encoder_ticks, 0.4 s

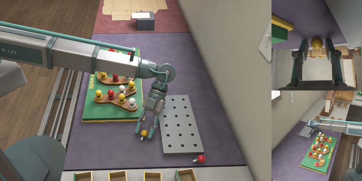R joints 52 79 128 128 -41 -98 -66, 327 -593 782, -68 -18 -71, 26 -97 0, 39. Torso joints 593. Base. Camera -62 -899 1457, 54 49 -69, 67 -74 0
2638,2943,128,128,1582,935,1302,39,593,0,0,2048

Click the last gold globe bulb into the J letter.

2638,2944,128,128,1582,935,1302,0,593,0,0,2048
